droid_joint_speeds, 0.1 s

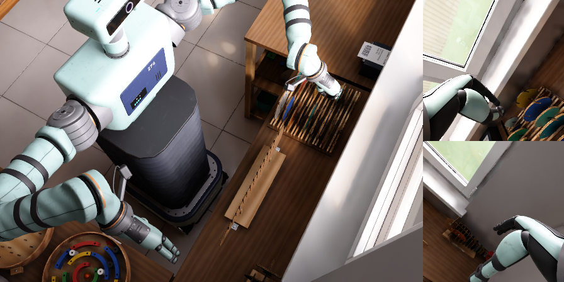R joints 119 100 -76 111 -112 101 -172, 431 -332 1278, 0 0 -100, 100 0 0, 81, tips 13 -10 103, 18 89 104, 3 90 105. L joints 85 79 -79 113 82 -87 87, 525 314 1029, -3 25 -97, -100 -9 0, 0, tips 13 -30 103, 14 -46 103, 5 -37 61. Torso joints 270. Base. Camera 649 -350 2091, -28 30 -91, 81 58 -7

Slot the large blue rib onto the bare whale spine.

[0.04, -0.01, 0.01, -0.03, -0.01, 0.06, -0.04, 0.00, 0.000, 0.000, 0.000, 0.000, 0.000, 0.000, 0.000, 0.000, 0.000, -0.16, -0.23, -0.41, -0.35, -0.61, 0.47, -0.03, 0.93, -0.002, -0.016, 0.006, 0.000, 0.000, 0.000, 0.000, 0.000, 0.000, -0.013, 0.000, 0.000, 0.00]
